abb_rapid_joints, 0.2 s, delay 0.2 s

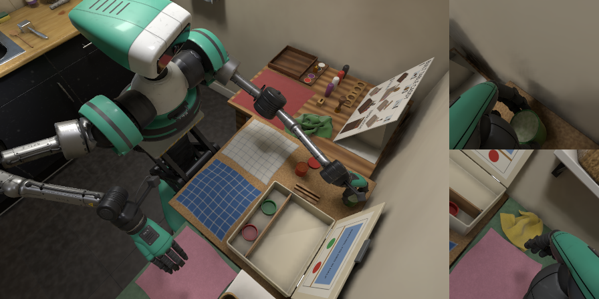R joints 53 117 -45 143 78 -48 45, 375 -326 202, -1 0 -100, 100 0 -1, 96, tips 15 -12 123, 21 106 124, 4 106 125, -13 107 122, -28 104 102. L joints 70 12 -53 44 12 -75 98, 729 222 37, 24 -11 -97, -43 -90 0, 42, tips 15 -17 124, 24 -73 125, 6 -74 125, -10 -40 64, -21 -39 57. Torso joints 231. Base. Camera 632 -310 926, -39 38 -84, 77 64 -7
T_ROB_R: MoveAbsJ [53.3,116.6,-45.0,143.3,78.4,-48.3,44.8], vmax, fine, tool0;
T_ROB_R: g_MoveTo 96.0;
T_ROB_R: Set_thumb [15.0,-12.1,123.1];
T_ROB_R: Set_index [21.1,105.7,124.2];
T_ROB_R: Set_middle [4.0,106.4,125.3];
T_ROB_R: Set_ring [-12.5,106.8,121.6];
T_ROB_R: Set_little [-28.2,104.4,102.2];
T_ROB_L: MoveAbsJ [69.9,12.4,-52.9,43.9,12.2,-75.5,97.8], vmax, fine, tool0;
T_ROB_L: g_MoveTo 41.7;
T_ROB_L: Set_thumb [15.0,-17.1,124.2];
T_ROB_L: Set_index [23.7,-73.2,125.2];
T_ROB_L: Set_middle [6.5,-74.4,125.0];
T_ROB_L: Set_ring [-10.1,-40.3,64.0];
T_ROB_L: Set_little [-21.4,-39.1,57.4];
Set_torso [231.5];
Set_base [0.0,0.0,0.0];

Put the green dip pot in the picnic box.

T_ROB_R: MoveAbsJ [53.2,116.5,-45.1,143.4,78.1,-48.3,45.0], vmax, fine, tool0;
T_ROB_R: Set_thumb [14.9,-12.0,123.1];
T_ROB_R: Set_index [21.1,105.6,124.3];
T_ROB_R: Set_middle [3.9,106.3,125.3];
T_ROB_R: Set_ring [-12.6,106.7,121.6];
T_ROB_R: Set_little [-28.2,104.3,102.2];
T_ROB_L: MoveAbsJ [71.2,17.9,-52.8,56.2,15.8,-83.3,95.0], vmax, fine, tool0;
T_ROB_L: g_MoveTo 26.1;
T_ROB_L: Set_thumb [16.1,-39.3,119.2];
T_ROB_L: Set_index [22.7,-62.1,123.1];
T_ROB_L: Set_middle [6.3,-62.2,122.0];
T_ROB_L: Set_ring [-10.0,-40.3,59.7];
T_ROB_L: Set_little [-20.7,-40.1,53.9];
Set_torso [232.5];
